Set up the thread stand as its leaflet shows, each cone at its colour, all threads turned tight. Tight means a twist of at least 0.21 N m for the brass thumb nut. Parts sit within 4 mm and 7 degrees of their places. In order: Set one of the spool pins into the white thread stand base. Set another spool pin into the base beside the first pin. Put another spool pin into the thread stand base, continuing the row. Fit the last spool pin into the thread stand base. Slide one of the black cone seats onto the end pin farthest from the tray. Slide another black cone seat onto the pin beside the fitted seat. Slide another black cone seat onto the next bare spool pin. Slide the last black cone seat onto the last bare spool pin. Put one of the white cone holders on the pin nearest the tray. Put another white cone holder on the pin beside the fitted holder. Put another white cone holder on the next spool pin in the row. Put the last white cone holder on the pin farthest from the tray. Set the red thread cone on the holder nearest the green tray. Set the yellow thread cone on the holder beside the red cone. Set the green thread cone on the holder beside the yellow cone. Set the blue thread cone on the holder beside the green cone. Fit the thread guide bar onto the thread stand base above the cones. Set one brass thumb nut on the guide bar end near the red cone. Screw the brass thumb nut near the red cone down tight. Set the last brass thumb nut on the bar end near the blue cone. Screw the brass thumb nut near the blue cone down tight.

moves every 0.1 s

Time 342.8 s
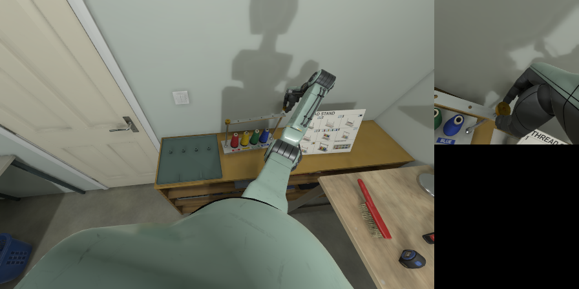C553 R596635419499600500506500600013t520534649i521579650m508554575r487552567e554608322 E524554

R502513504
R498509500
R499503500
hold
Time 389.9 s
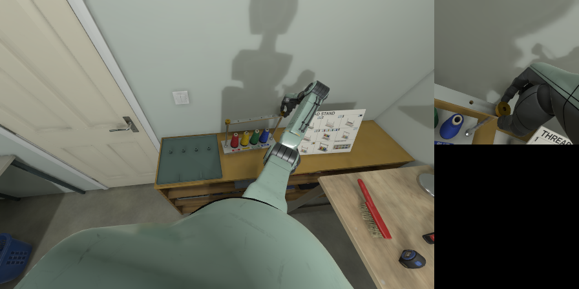C553 R597645420499600503506497600012t517534649i524579650m508554584r487551574e553612320 E524554

Rt504499500i496501500
Rt502497500i498504500
Rt501496500i500505500
Rt496497499i505503499
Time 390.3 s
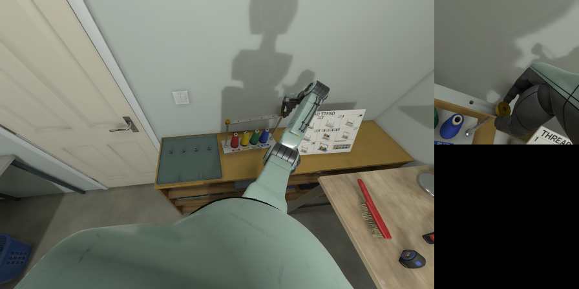C553 R597645420499600503506497600017t520532649i520582650m508554584r487551574e554612320 E524554

Rt488501500i512499500
Rt482506500i516494500
Rt483509500i515491500
Rt492510499i508491499
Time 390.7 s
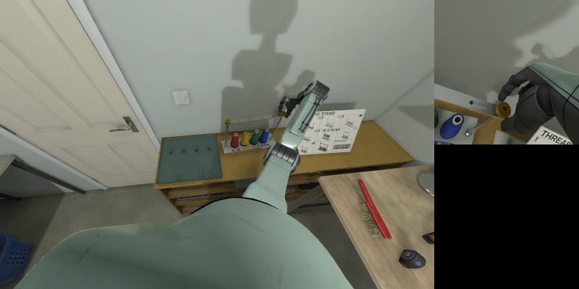C553 R597645420499600503506497600012t503535649i537579650m508554584r487551574e553612320 E524554

Rt501510499i500491499
Rt507511499i495490498
Rt509507500i495493499
Rt508505500i495494499
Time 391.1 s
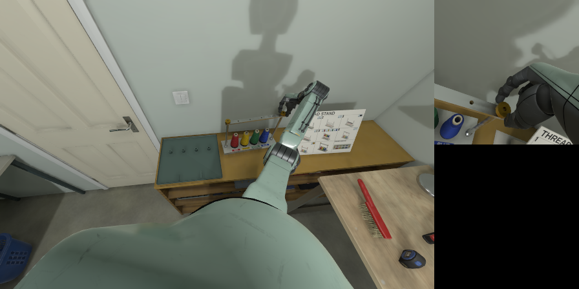C553 R597645420499600503506497600001t503542649i538572650m508554584r487551574e553612320 E524554

Rt509504499i495495498
Rt510504499i494495498
Rt511504498i493495497
Rt512505499i492495498
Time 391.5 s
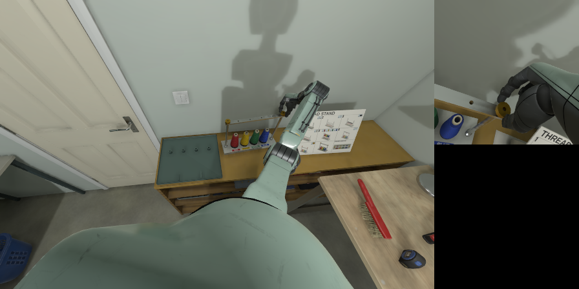C553 R597645420499600503506497600007t508538649i534575650m508554584r487551574e553612320 E524554

Rt512506498i491495497
Rt512507498i492494498
Rt511508498i494492498
Rt506500500i495500500
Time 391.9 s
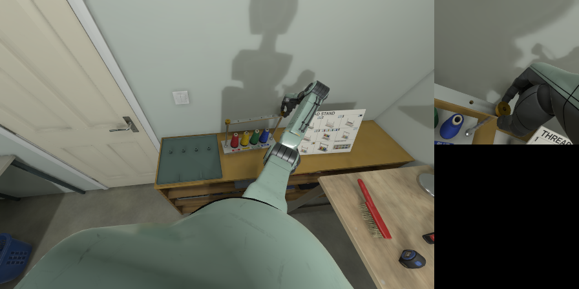C553 R597645420499600503506497600013t517534649i523579650m508554584r487551574e553612320 E524554

Rt503498500i497502500
R499500500t502496499i499504499
Rt499497499i503503499
Rt492499500i509501500
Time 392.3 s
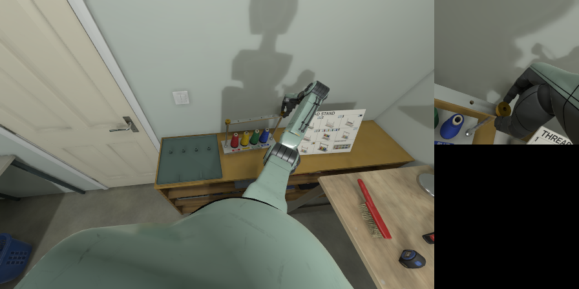C553 R597645420499600503506497600018t520531649i521583649m508554584r487551574e554612320 E524554

Rt484504500i515497500
Rt482508500i516492500
Rt488510500i511491500
Rt497510500i503491500
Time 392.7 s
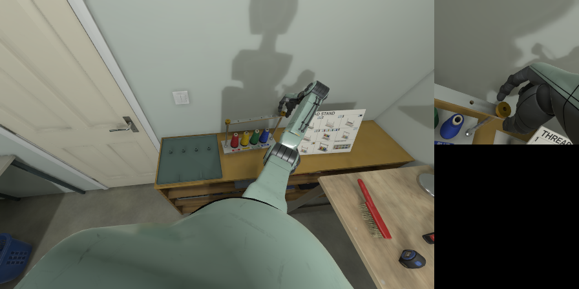C553 R597645420499600503506497600009t502537649i539576650m508554584r487551574e553612320 E524554

Rt505510500i497491499
Rt508510499i494490498
Rt508506500i495494498
Rt509505499i495495498
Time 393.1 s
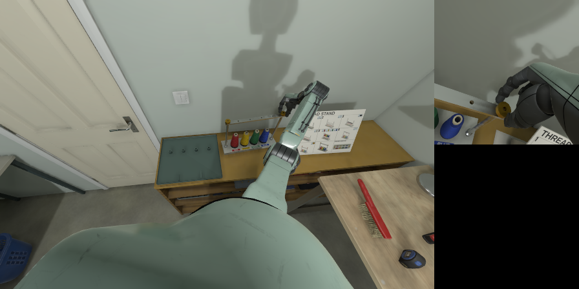C553 R597645420499600503506497600002t503542649i537572650m508554584r487551574e553612320 E524554

Rt510504499i494495498
Rt511504499i493495498
Rt512504498i492495497
Rt513505498i492495497
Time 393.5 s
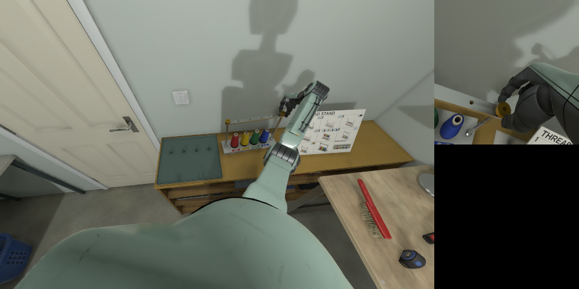C553 R597645420499600503506497600008t509537649i532576650m508554584r487551574e553612320 E524554

Rt512507498i492494498
Rt511508498i493493498
Rt510509498i495492498
Rt506499500i497501500
